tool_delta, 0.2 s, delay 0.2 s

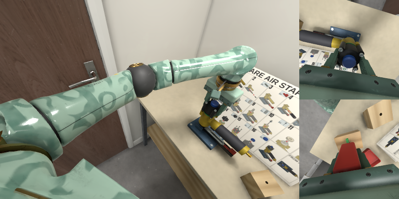R 457 411 -45, -1 100 0, 9 0 100, 42. L 256 400 329, 0 100 0, -54 0 84, 54. Base. Camera 569, 0 73 68, 100 0 0

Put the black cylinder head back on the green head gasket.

R500500492500500500490 L500501500500500500518 B500500500
